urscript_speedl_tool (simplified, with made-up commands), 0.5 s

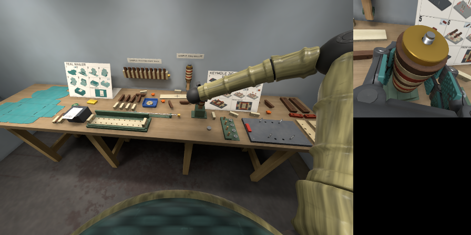R 178 483 711, 37 54 76, 90 0 -43, 54. Base. Camera 655, 0 70 72, 100 0 0

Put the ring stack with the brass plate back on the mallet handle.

speedl(in_tool([-0.005, 0.000, 0.003, 0.00, 0.01, 0.01]), a=5)
rq_move(91)
set_base([0.000, 0.000, 0.000])
